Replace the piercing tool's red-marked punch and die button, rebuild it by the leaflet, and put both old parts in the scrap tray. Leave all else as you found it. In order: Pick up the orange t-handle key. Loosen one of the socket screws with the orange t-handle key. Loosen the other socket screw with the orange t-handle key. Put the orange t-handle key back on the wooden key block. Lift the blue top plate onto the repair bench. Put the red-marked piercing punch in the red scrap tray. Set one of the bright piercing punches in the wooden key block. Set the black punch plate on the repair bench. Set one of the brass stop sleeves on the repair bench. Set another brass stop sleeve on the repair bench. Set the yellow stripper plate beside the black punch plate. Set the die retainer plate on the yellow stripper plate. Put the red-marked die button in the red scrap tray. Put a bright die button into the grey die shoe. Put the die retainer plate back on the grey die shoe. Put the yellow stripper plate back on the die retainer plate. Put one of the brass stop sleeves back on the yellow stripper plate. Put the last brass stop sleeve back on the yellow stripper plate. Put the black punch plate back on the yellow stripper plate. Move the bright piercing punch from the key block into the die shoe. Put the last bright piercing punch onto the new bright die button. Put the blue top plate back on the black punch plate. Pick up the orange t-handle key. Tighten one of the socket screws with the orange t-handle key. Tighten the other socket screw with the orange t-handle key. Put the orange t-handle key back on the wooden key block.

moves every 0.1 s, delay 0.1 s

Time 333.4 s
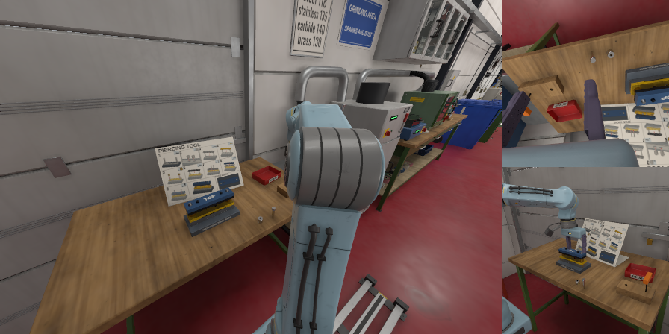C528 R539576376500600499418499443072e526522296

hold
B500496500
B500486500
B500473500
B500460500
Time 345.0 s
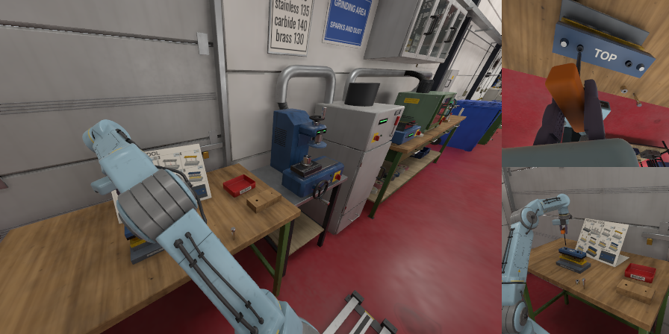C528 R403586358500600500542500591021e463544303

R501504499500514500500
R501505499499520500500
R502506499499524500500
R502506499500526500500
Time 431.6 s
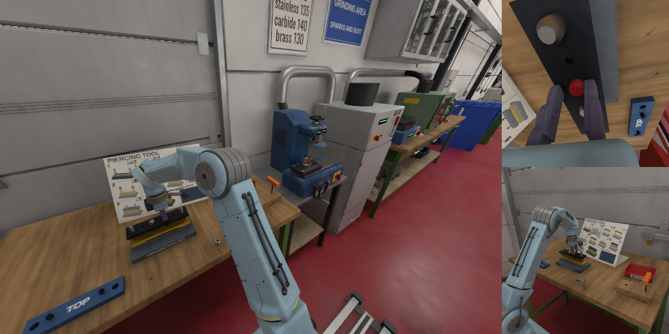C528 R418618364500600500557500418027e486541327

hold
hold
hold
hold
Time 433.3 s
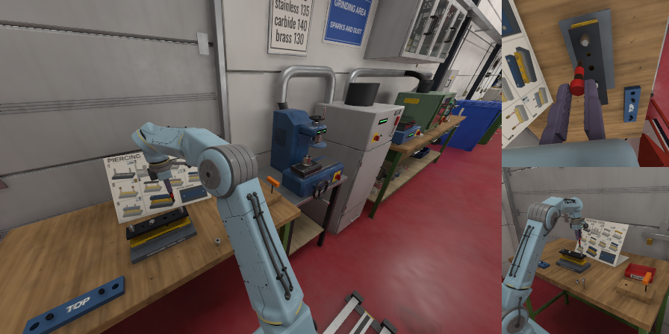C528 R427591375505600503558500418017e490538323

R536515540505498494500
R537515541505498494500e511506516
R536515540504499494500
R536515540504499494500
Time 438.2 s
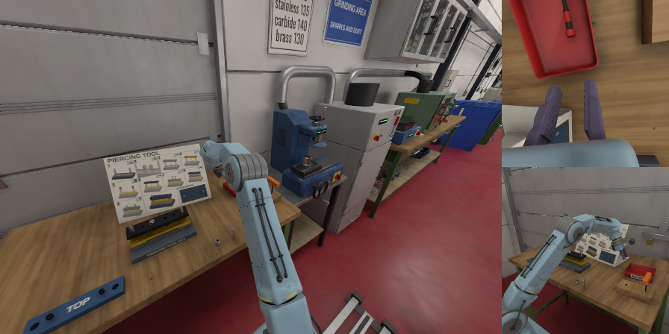C528 R471615428530592525563500423029e498554348

R464494460496502505500
R465494461495502505500
R464494460495501506500
R465494461496501506500
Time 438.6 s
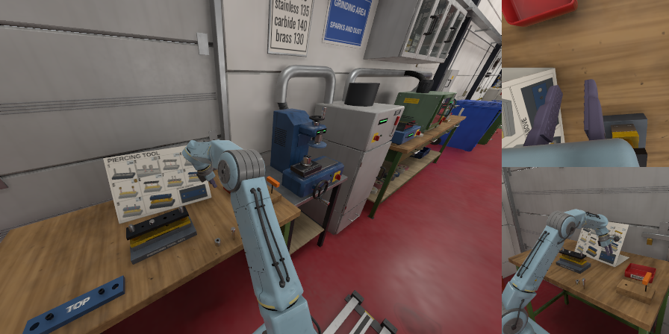C528 R455612410524595518561500421029e495548340

R465493461496502506500
R464494461496501505500
R464494461496501505500
R464493460496502506500
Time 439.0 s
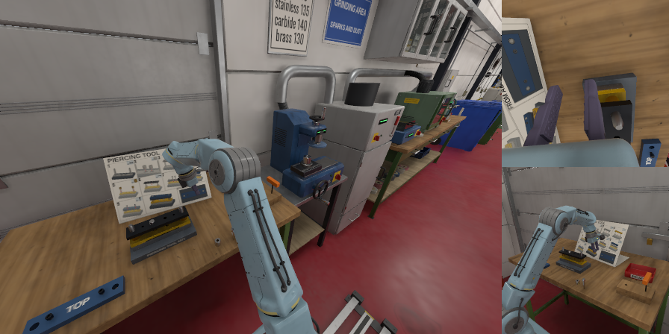C528 R440610392516598512560500420029e492543333

R464493460495502506500
R465494461496501506500
R464495461496501506500
R464496460496501506500
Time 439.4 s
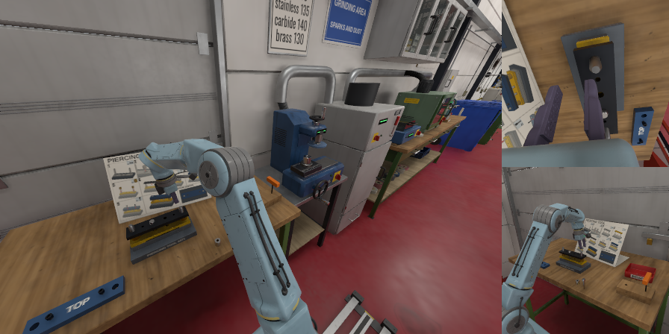C528 R425607375508600506558500419029e488541328

R466501463496501505500
R470507468497501504500
R480512479498501503500
R490514489
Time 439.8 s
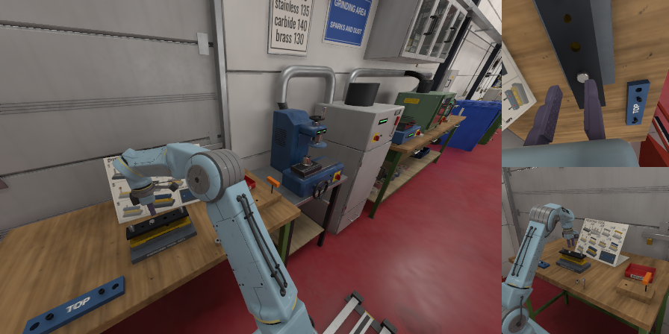C528 R411608359501600501557500418029e483541324

R497509496499500501500
R499503499
hold
hold
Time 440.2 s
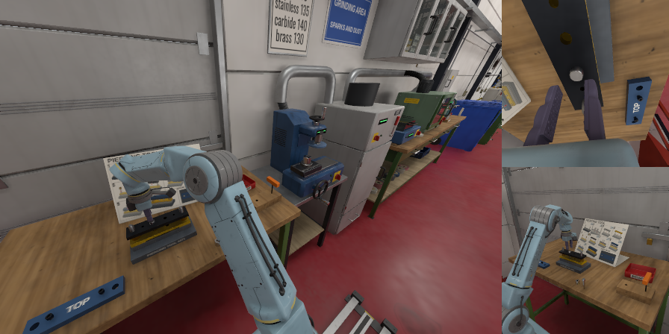C528 R410611358500600500557500418029e482542324

hold
hold
hold
R501500501
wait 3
R499507500e501503505
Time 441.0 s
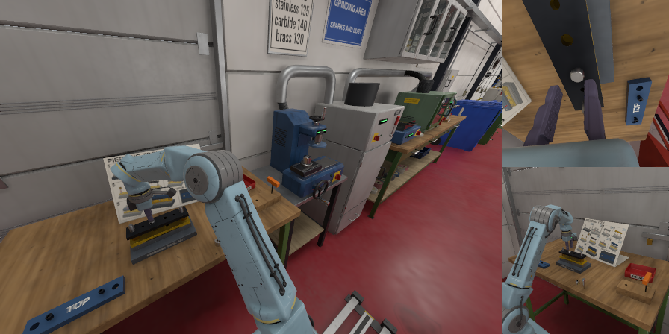C528 R410611358500600500557500418029e482542324

R499513501
R499516502
R499514501
R499509501
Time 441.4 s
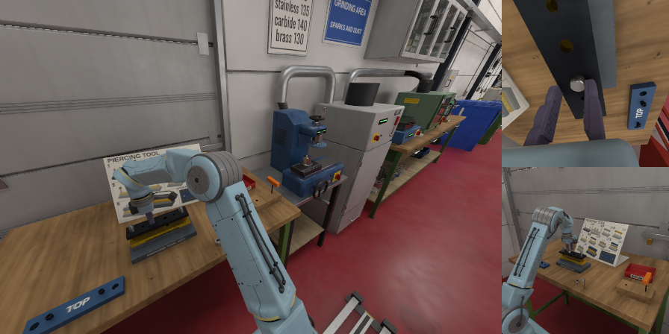C528 R410616358500600500557500418029e482543326

hold
hold
R500500500500500500471
hold
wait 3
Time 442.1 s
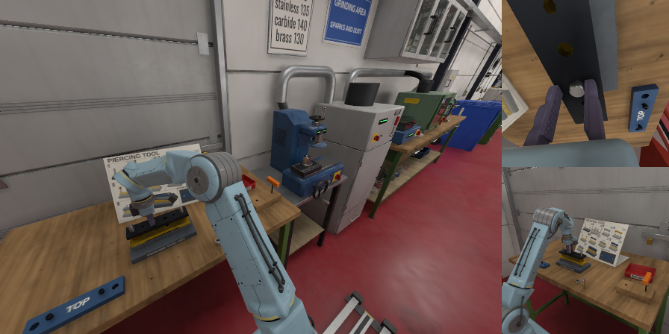C528 R410618358500600500557500418029e481544327

hold
hold
hold
hold
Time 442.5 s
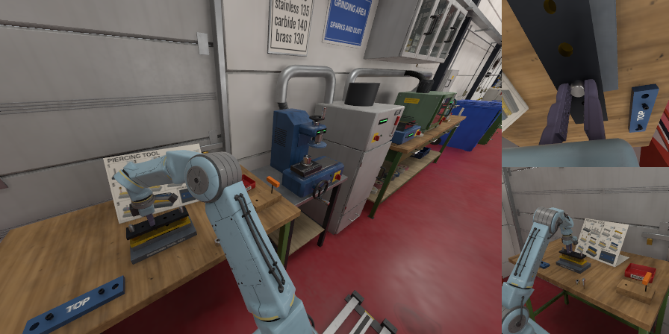C528 R410618358500600500557500418017e481544327

hold
R500492500
R500481500
R500467500
R501458500
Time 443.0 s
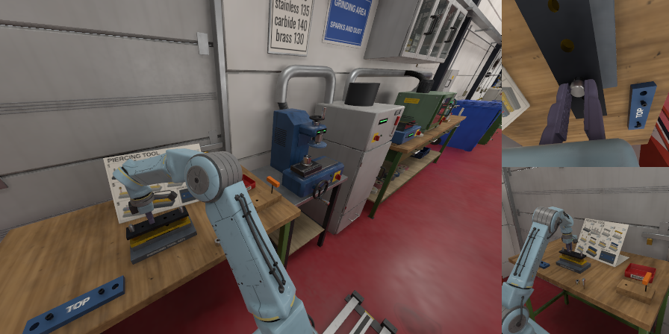C528 R410614358500600500557500418017e482543326

R504452501500501500500
R509451504500502500500
R524466512500504500500
R539486520500507500500
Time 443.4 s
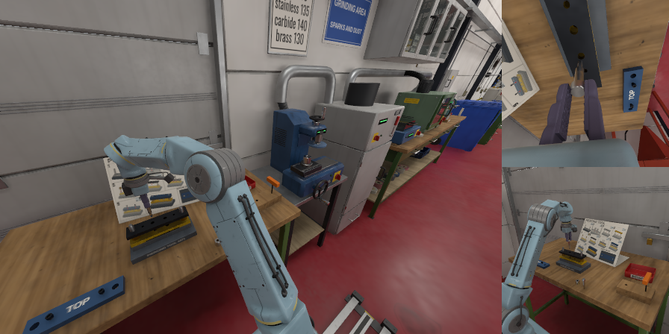C528 R411594359500600500556500417017e484540322

R546501524500508500500
R547510524500508500500
R547513524500508500500
R549513525500508500500
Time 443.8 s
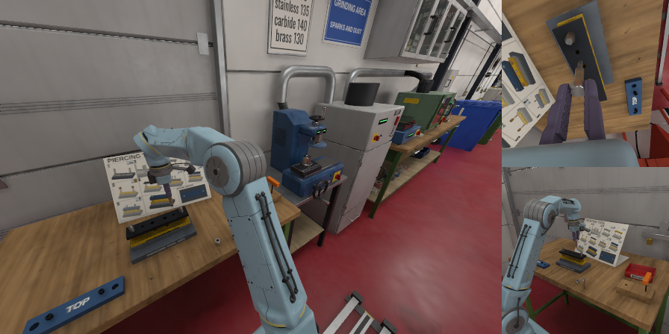C528 R427592368500600500547500412017e495535321

R548513525500508500500
R548513525500509500500
R548513525500509499500
R548513524500508499500
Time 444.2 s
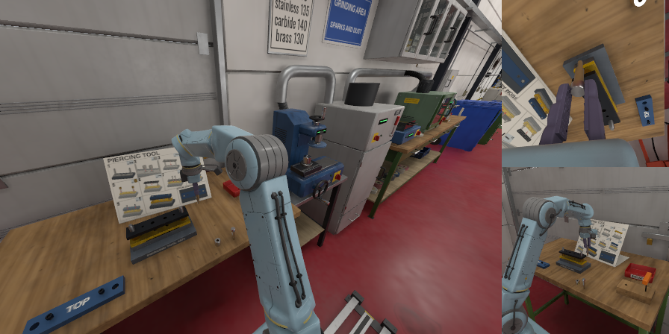C528 R451598380499600500534500406017e505532321

R547513524500508500500
R548513524500508500500
R548513524500508500500
R548513525500509500500
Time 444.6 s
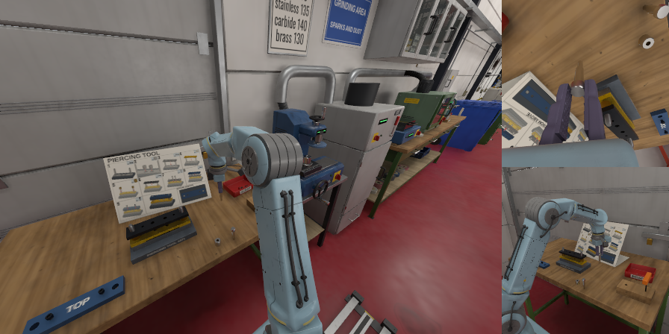C528 R471604391500600499522499402017e512532324

R548513525500509500500
R547513524501508500500
R545512523501508499500
R541511521500507499500
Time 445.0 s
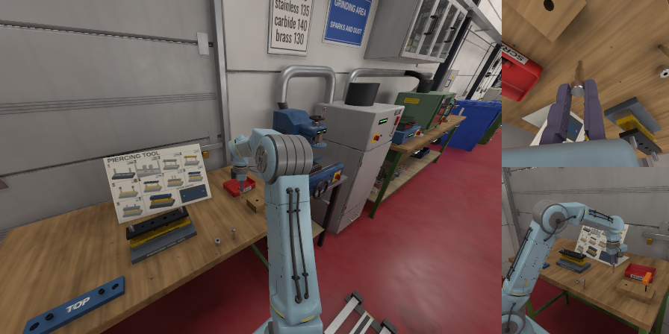C528 R492610402499600500509500400017e519535329

R532509516500505500500e515507512
R521505510500503500500
R510502504500502500500
R502501502
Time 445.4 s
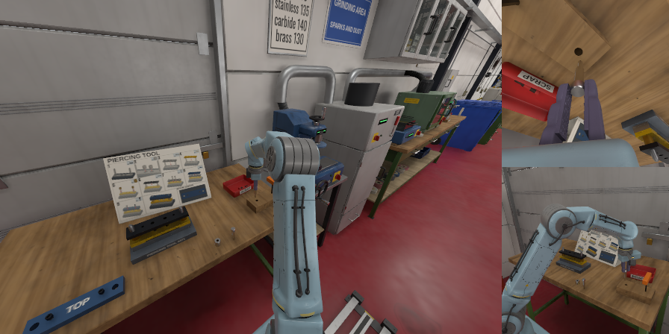C528 R506614409500600500501500400017e524538334

R500500500
hold
hold
hold
hold
